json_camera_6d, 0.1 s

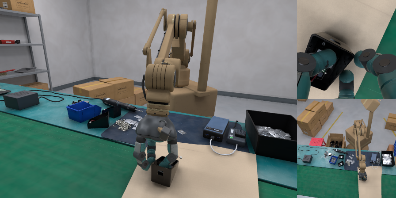R 12 162 447, -9 100 -1, -92 -8 38, 28, tips 0 -27 120, 20 11 120, -20 11 120. Camera 342, 2 -95 -32
{"arm": {"position": [0.012, 0.162, 0.447], "rotation": [-0.373, -0.041, -0.927, -0.923, -0.083, 0.376], "gripper": 0.028, "thumb": [0.000, -0.027, 0.120], "index": [0.020, 0.011, 0.120], "middle": [-0.020, 0.011, 0.120]}}

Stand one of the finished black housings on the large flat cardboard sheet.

{"arm": {"position": [0.012, 0.126, 0.437], "rotation": [-0.399, -0.044, -0.916, -0.912, -0.083, 0.401], "gripper": 0.036, "thumb": [0.000, -0.030, 0.120], "index": [0.025, 0.014, 0.120], "middle": [-0.025, 0.014, 0.120]}}
